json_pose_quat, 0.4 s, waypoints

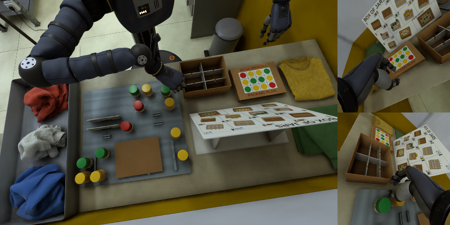R 456 -54 111, 2 4 -100, 72 69 4, 18, tips 15 30 124, 24 63 126, 6 63 125, -10 40 66, -22 39 59. L 473 378 153, 0 0 -100, -94 33 0, 13, tips 15 -27 124, 15 -66 125, 7 -44 74, -10 -40 66, -22 -39 59. Base. Camera 729 -193 733, -27 8 -96, 47 88 -6
{"right": {"position": [0.456, -0.054, 0.111], "rotation": [0.001, -0.390, -0.921, -0.023], "gripper": 0.018, "thumb": [0.015, 0.030, 0.124], "index": [0.024, 0.063, 0.126], "middle": [0.006, 0.063, 0.125], "ring": [-0.010, 0.040, 0.066], "little": [-0.022, 0.039, 0.059]}, "left": {"position": [0.473, 0.378, 0.153], "rotation": [0.001, 0.580, -0.815, -0.001], "gripper": 0.013, "thumb": [0.015, -0.027, 0.124], "index": [0.015, -0.066, 0.125], "middle": [0.007, -0.044, 0.074], "ring": [-0.010, -0.040, 0.066], "little": [-0.022, -0.039, 0.059]}, "base": [0.000, 0.000, 0.000]}

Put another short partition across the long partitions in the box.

{"right": {"position": [0.454, -0.201, 0.111], "rotation": [-0.002, -0.579, -0.815, -0.014], "thumb": [0.015, 0.031, 0.124], "middle": [0.007, 0.063, 0.125]}, "left": {"ring": [-0.010, -0.041, 0.065]}}
